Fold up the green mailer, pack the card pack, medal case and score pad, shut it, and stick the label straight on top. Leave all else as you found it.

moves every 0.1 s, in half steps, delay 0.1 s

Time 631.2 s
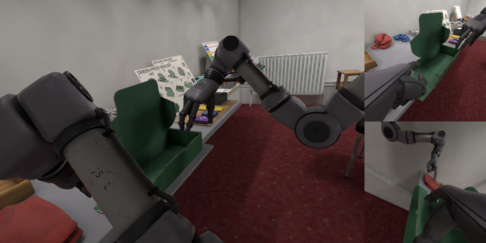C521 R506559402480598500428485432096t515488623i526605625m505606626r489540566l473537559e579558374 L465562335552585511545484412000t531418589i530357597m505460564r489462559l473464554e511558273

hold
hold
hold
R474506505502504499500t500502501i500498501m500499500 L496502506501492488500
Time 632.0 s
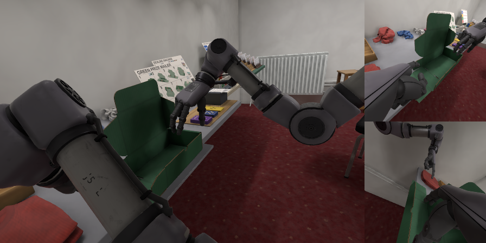C521 R495561403482598503424488436090t515493624i525597626m505600625r489540566l473537559e571552372 L464562338563575519552477418000t531418589i530357597m505460564r489462559l473464554e510556272

R441522509505512496500t500509500i500496500m500495500 L494506516504478470500
R449536508506516495500i500496500m500495500 L494504516502478471500
R459550507506518495500t500502499m500496500 L492504517503478472500
R475560503505514496500t500506500i499493500m500492499r500500499l500500499 L493506514505478472500
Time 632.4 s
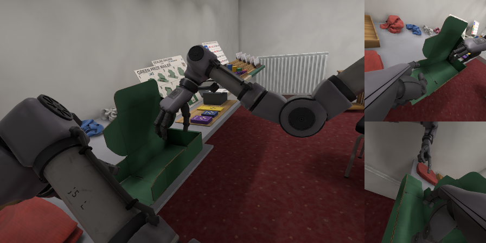C521 R484567405487599507418493443071t515504625i524590625m505591625r489540566l473537559e566547370 L463563342574559532559467426000t531418589i530357597m505460564r489462559l473464554e509556271

R489568500505510496500t500501500i500499500m500499500r500500501l500501500 L495506513504476470500
R493570499504508498500t500505500i500497500m500497500r500499500 L496506515504476470500
R493564499504508498500t500498500i500503500m500502501r500500501l500500501 L494506516503478472500
R496548500i500502500m500501500 L494506516503478472500
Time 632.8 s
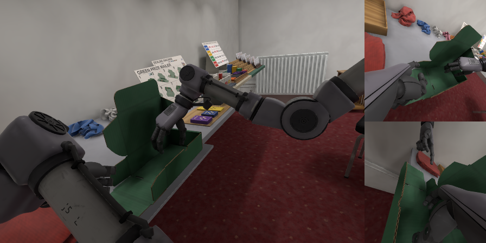C521 R481581406490599510414497449063t515508625i524586626m505587625r489540566l473538559e567549368 L462563345578542546562456435000t531418589i530357597m505460564r489462559l473464554e509557270

R498528501 L494504516505478472500
R500516500 L496506515504478470500
R502516499 L497506517502478471500
R502518499 L497506517502476471500
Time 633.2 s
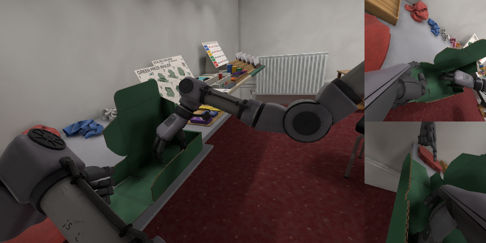C521 R481587406491599511413498450068t515505625i524588626m505588625r489540566l473538560e567550367 L461564349577524559561444444000t531418589i530357597m505460564r489462559l473464554e511558269

R502524499 L498504514504478474500
Rt499501500 L501504508503486483500
R506524499
Rt498503500
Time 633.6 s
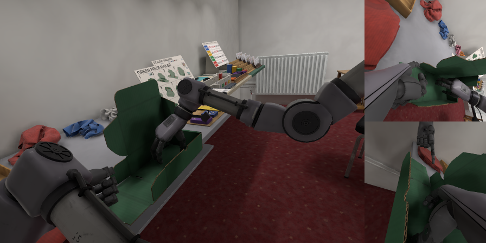C521 R480587406491599512413498450070t516503624i524588625m505588625r489540566l473538560e567549367 L460564352571511569558436450000t531418589i530357597m505460564r489462559l473464554e513559268

hold
Rt498504500
Ri500501500
Rt498504500
Rt498505500 L503500497
hold
Rt497505500
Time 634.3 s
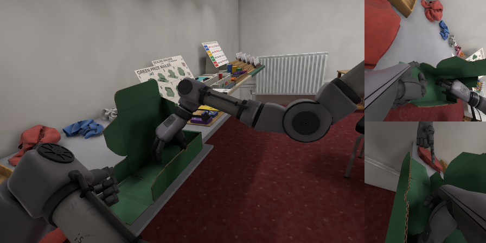C521 R480587406491599512413498451070t516504624i524588625m505588625r489540566l473538560e567549367 L460564352571511569558436450000t531418589i530357597m505460564r489462559l473464554e513559268

Rt497505501
Rt497506501
L491508509
L472524526
L457530546
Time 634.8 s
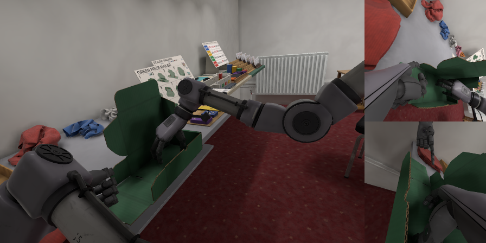C521 R480587406491599512413498451069t515504624i524588625m505588625r489540566l473538560e567549367 L457566354571511569558436450000t531418589i530357597m505460564r489462559l473464554e511558271

Rt497506500 L447526559
Rt497507500 L464520558
L501518552498498501500
L532520543
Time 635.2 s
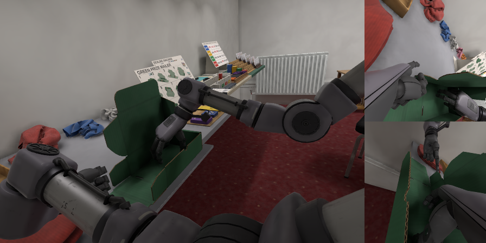C521 R480587406491599512413498451069t515504624i524589625m505588625r489540566l473538560e567550367 L452571367571511569558436450000t531418589i530357597m505460564r489462559l473464554e506550284

L542520540
L532514532
L516508517
Rt498506501i500498501
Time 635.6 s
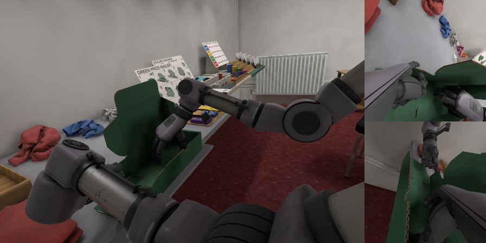C521 R480587406491599512413498451069t515505624i524590625m505588625r489540566l473538560e567549367 L457574373571511569559436450000t531418589i530357597m505460564r489462559l473464554e511553288

hold
Rt498507501
L505500491
Rt500505500m500498500r500500499 L514498476
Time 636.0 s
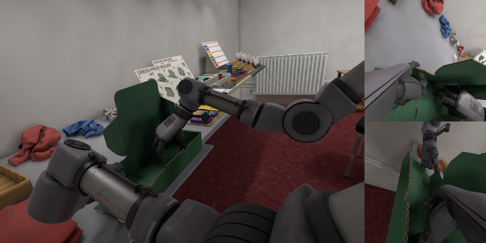C521 R480587406491599512413498451068t515505625i524589626m505588625r489540566l473538560e567549367 L457574372571511569559436450000t531418589i530357597m505460564r489462559l473464554e511553287

Rt500510500i500497500m500495500r500500497l500500498 L521498464500506500500
Rt501516499i500493500m500492499 L525500458500514500500
Rt501518499i499492500r500500497l500500497 L529498463500522500500
Rt501514500i499493500m500498500r500500497 L533498470500524500500i500500501
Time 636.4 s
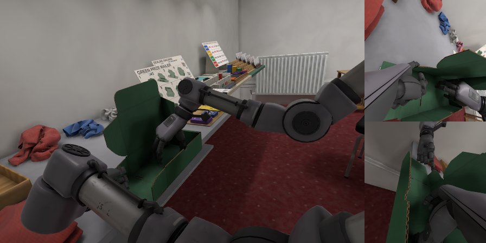C521 R480587406491599512413498451063t514507624i524589626m505581624r489540563l473538558e567549367 L462573365577512563554436446000t531418589i530357596m505460564r489462559l473464554e513556282

Rt501509500i500494500m500502500r500500497l500500498 L532500479500524500500i500501502
Rt501505500i500496500m500504501r500500497l500500498 L528500485499526498500
Rt501503500i500497500m500504500r500500497l500500498 L525500493499528498500i500504504
Rt501502500i500498500m500503500r500501498l500501498 L522500501500528500500i499504504
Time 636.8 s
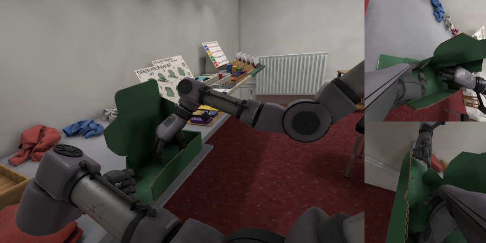C521 R480587406491599512413498450064t514507624i524587625m505585625r489540559l473538555e567549367 L469573361588511546542436436000t531418589i530357597m505460564r489462559l473464554e510554283

Rt501502500i500499500m500502500r500501500 L521500508500526500500
Rt501501500m500502500r500501502l500501501 L520500515500520500500i500503502
Rr500500503 L521500523500514500500i500501501
Rt501501500r500499503l500500502 L521502528i500499499
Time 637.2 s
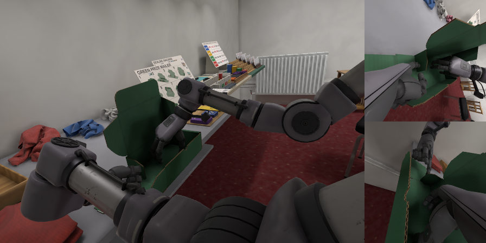C521 R480587406491599512413498450065t514507624i524587625m505587625r488541560l473539555e567549367 L472573364593512535534436431000t531418589i530359599m505460564r489462559l473464554e508550289

Ri500501500l500499502 L518502531i500497497
Rt501500500m500501500r500500502 L511502530i500496496
Rt501500501 L506502528
Rl500500501 L502502528
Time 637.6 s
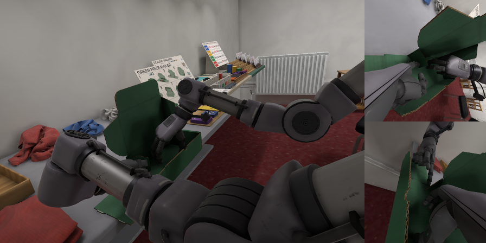C521 R480587406491599512413498450065t514507624i524587625m505587625r489541563l473538557e567549367 L474573370593511534533436431000t531418589i531355595m505460564r489462559l473464554e509547294

Rr500500501 L498502525
Rl500500501 L495500524i500502502
L495502518i500501500
L495502513i500500499
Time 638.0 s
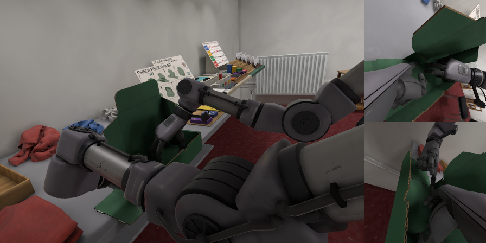C521 R480587406491599512413498450065t514507624i524587625m505588625r489541564l473538558e567549367 L473573376593511534533436431000t531418589i530357597m505460564r489462559l473464554e506542299

L497502508i500500499
Li500501501
Li500501502
Li500501503
